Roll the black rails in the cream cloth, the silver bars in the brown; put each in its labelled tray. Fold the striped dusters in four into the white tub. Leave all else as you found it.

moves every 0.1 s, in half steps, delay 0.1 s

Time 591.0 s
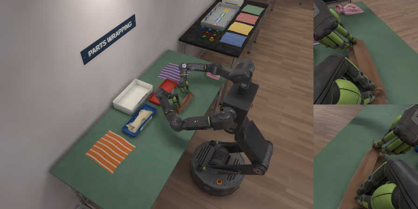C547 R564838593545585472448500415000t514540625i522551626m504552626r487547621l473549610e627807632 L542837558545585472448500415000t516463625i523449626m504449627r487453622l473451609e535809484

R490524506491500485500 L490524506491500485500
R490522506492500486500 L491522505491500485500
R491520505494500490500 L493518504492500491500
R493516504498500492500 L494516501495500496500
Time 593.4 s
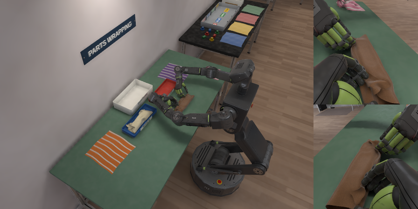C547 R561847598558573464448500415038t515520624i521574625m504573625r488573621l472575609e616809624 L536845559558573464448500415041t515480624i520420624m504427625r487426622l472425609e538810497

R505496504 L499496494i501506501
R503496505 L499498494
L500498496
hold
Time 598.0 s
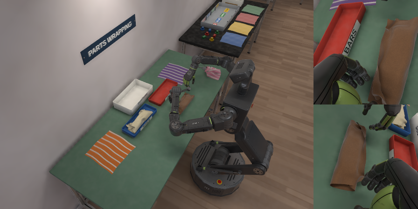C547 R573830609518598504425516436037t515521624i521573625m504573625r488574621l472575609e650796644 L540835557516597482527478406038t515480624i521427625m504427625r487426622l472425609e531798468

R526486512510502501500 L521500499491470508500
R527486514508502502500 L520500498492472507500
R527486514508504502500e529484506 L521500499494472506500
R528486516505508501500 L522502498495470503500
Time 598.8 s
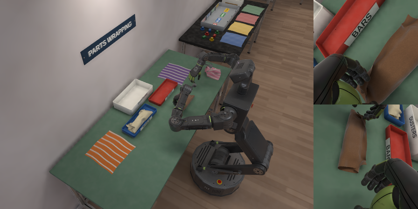C547 R585824618516598511418519445037t515521624i521573625m504573625r488574621l472575609e666791646 L549837557518597482569474433038t515480624i521427625m504427625r487426622l472425609e531798477

R532486525499512503500 L520512495500470500500
R526488519499510503500 L519508496500476500500
R517490513498508501500 L511506496500484500500
R508494505 L505502497500492500500
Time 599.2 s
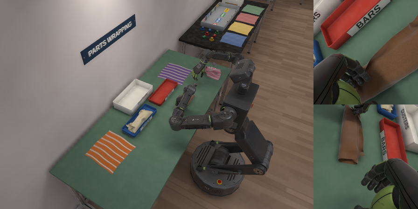C547 R591822623515598509414517452037t515521624i521573625m504573625r488574621l472575609e674790646 L553839556522597487581475448038t515480624i521427625m504427625r487426622l472425609e532800480

hold
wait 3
L501498497
R500496496
hold
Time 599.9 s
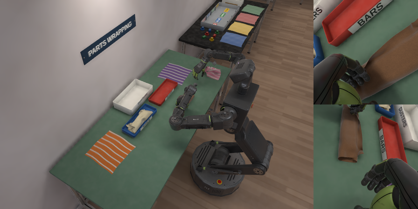C547 R592822624515598508413517453037t515521624i521573625m504573625r488574621l472575609e675790646 L554840556522597487583474450038t515480624i521427625m504427625r487426622l472425609e532800481

hold
hold
L500500496
L498502497
L499504498
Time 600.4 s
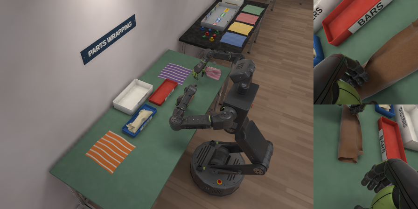C547 R592821624515598508413517453037t515521624i521573625m504573625r488574621l472575609e674790646 L553840556522597487583474450038t515480624i521427625m504427625r487426622l472425609e532801480

hold
L501502497
L499504498e499494498
L499504498
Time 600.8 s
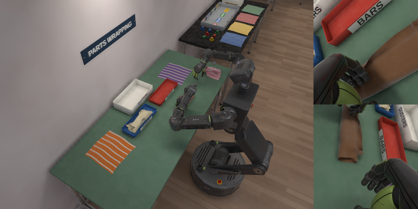C547 R592821624515598508413517453037t515521624i521573625m504573625r488574621l472575609e674790646 L553841556522597487582474450038t515480624i521427625m504427625r487426622l472425609e532800480

L499504498
hold
L499502498
L499504498
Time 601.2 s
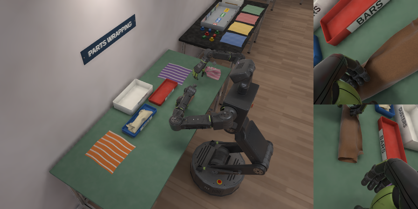C547 R592821624515598508413517453037t515521624i521573625m504573625r488574621l472575609e674790646 L553842557522597487582474450038t515480624i521427625m504427625r487426622l472425609e532800480

L501504497499500498500
L501498497500500500500
hold
hold
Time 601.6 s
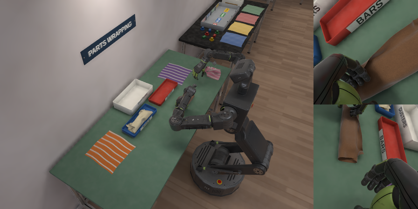C547 R592821624515598508413517453037t515521624i521573625m504573625r488574621l472575609e674790646 L553843557522597487582474450037t515480624i521427625m504427625r487426622l472425609e532801480

hold
Li500500501
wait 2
L497498499i501499500
L492498502499500498500
L486498508
L483498510
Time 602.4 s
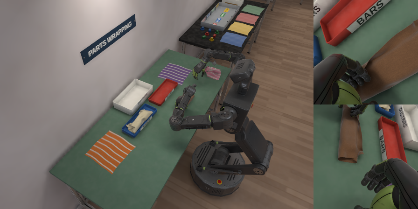C547 R592821624515598508413517453037t515521624i521573625m504573625r488574621l472575609e674790646 L551842557522596486582474450037t515480624i521428626m504427625r487426622l472425609e532801480

L480498510i500498500
L480500510
L480502510
L480506510
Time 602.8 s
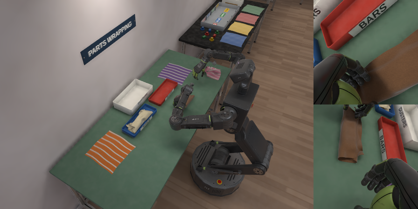C547 R592821624515598508413517453037t515521624i521573625m504573625r488574621l472575609e674790646 L548842560523596486582473450037t515480624i522427625m504427625r487426622l472425609e532800481

L480508510i499497500
L482510509i499496501
L479512508
L479514508i500493501
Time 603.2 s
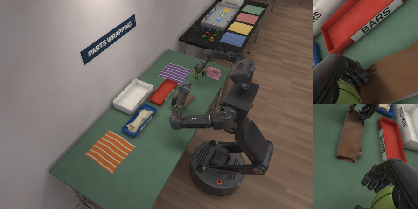C547 R592821624515598508413517453037t515521624i521573625m504573625r488574621l472575609e674790646 L543843563522597487582474450034t515480624i521431624m504429624r487426622l472425609e532801482

L482512509m500495502
L482500509i500501500m500499501
L482496509
L480498510m500501500
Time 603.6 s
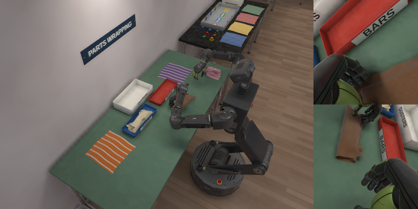C547 R592821624515598508413517453037t515521624i521573625m504573625r488574621l472575609e674790646 L539845565523596486582473450039t515480624i521425625m504426625r487426622l472425609e532801484

L485498509
L489498504
L494498501
hold
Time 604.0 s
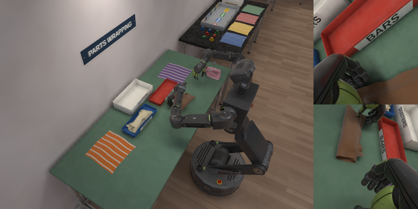C547 R592821624515598508413517453037t515521624i521573625m504573625r488574621l472575609e674790646 L535845567523596486582473450038t515480624i521427626m504427626r487426622l472425609e533801485

hold
L503482501500500504500t500503500i500497500m500497500r500497500l500496500
L507466503501500506500t500515500i500485500m500485500r500485500l500485500
L514458508505500509500t500522500i500478500m500479500r500478500l501481498
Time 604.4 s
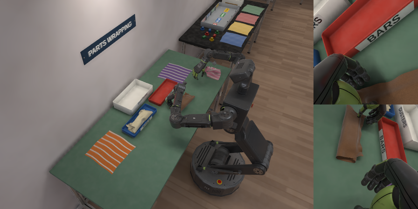C547 R592821624515598508413517453037t515521624i521573625m504573625r488574621l472575609e674790646 L535844568521597486583475450038t515480624i521426626m504426626r487426622l472424609e533800486

L522462513508502509500t500519500m500482500e498478513
L532470514507502512500l500493497
L542478512508502514500
L554482516508502514500
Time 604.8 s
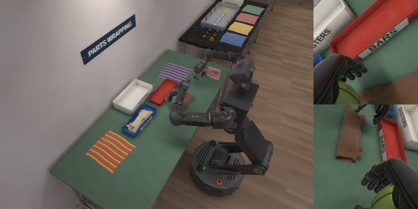C547 R592821624515598508413517453037t515521624i521573625m504573625r488574621l472575609e674790646 L539836571514599491584483448081t515501625i521405626m504405626r487404622l473407608e532796488

L560488515508502514500
L554492512508502509500
L542496507506502506500
L523498503
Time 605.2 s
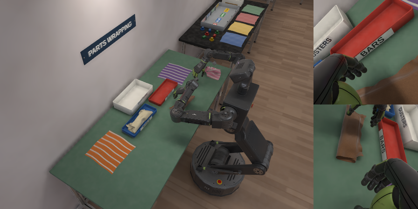C547 R592821624515598508413517453037t515521624i521573625m504573625r488574621l472575609e674790646 L551834575504600497584495446083t515502624i521404626m504405626r487404622l473406607e534796495

hold
L501498497500500500500
hold
L501500497
L502508499501504502500
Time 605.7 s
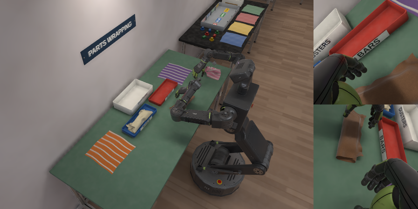C547 R592821624515598508413517453037t515521624i521573625m504573625r488574621l472575609e674790646 L554834575503600498584497446083t515502625i521404626m504405626r487404622l473406607e534796496

L504520502501508502500
L507530503502510503500
L505538501505512504500
L504542500504510502500
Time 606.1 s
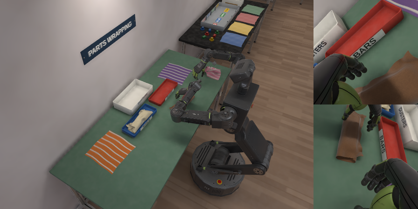C547 R592821624515598508413517453037t515521624i521573625m504573625r488574621l472575609e674790646 L554838576501600498581498441083t515502625i521404626m504405626r487404622l473406607e535799496

L502540499e503518493
L501532497e502512496
L501522497
L501510497
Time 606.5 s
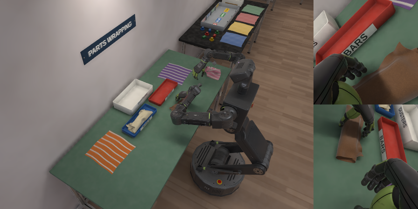C547 R592821624515598508413517453037t515521624i521573625m504573625r488574621l472575609e674790646 L555847577500600500578500438083t515502625i521404626m504405626r487404622l473406607e535803494

hold
L501498497
hold
Lt500495500i500505500m500505500r500506500l500506502
Lt500489500i500511500m500511500r500512500l500513502
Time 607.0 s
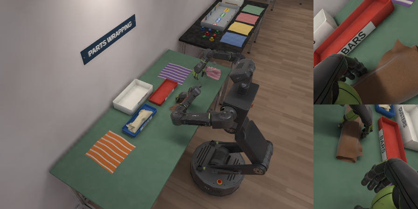C547 R592821624515598508413517453037t515521624i521573625m504573625r488574621l472575609e674790646 L555849577500600500578500438083t515502625i521404626m504405626r487404622l473406607e535804494

Lt500489500m500511500r500512500l500513501
Lt500489500i500510500m500512500r500512500l499509499
Lt500490500i500511500m500512500r500512500l499508499
Lt500490500i500511500m500512500r500512500l499511500
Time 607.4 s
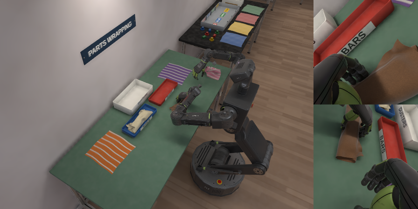C547 R592821624515598508413517453037t515521624i521573625m504573625r488574621l472575609e674790646 L555849577500600500578500438057t515490625i521417626m504418626r487419622l473422609e535804494

Lt500490500i500512500m500513500r500512500l500513500
Lt500490500i500513500m500513500r500513500l500505500
Lt500499500i500506500m500504499r500506499
Lt500481497i500510497m500506497r501505499l500499500
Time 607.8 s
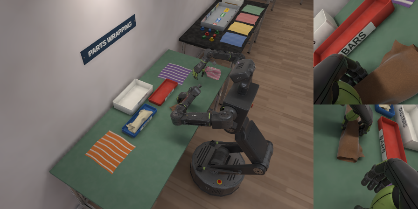C547 R592821624515598508413517453037t515521624i521573625m504573625r488574621l472575609e674790646 L554848577500600500578500438047t516490625i521428627m504429627r487430623l472432609e535804494

Lt501465492i500516494m500509495r501507498l500501500
Lt502454487i500522493m500512496r501507498l500501500
Lm501512496
Lt502455487l500501500
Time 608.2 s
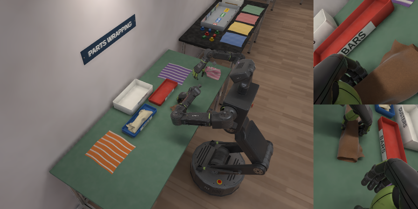C547 R592821624515598508413517453037t515521624i521573625m504573625r488574621l472575609e674790646 L555849576500600500578500438046t517489625i521427626m504429626r488430622l472432609e535804494

Lt502454486i500524493m501514495l500502500
Li499525493r500507498l500503500
Lt502453485i499526492m500515495l500503500
Lm500516495
Ll500502500
hold
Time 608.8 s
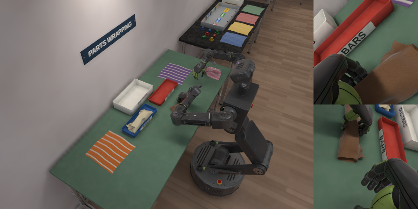C547 R592821624515598508413517453037t515521624i521573625m504573625r488574621l472575609e674790646 L555849577500600500578500438046t518489625i520427626m504429626r487430622l472435609e535804494

L499496498t501453485i500527492
L499490498
L499484498m501516495l500501500
L500476500t501452485m500517495
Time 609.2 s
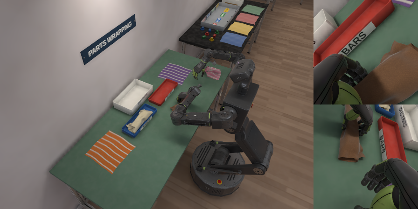C547 R592821624515598508413517453037t515521624i521573625m504573625r488574621l472575609e674790646 L554848577500600500578500438046t519489625i521427626m504429626r487431622l472436609e535803494

L500470500i499528492l500501500
L500470500l500501500
L497470499m501517494l500502500
L497476499t500451484i500529491m501518494
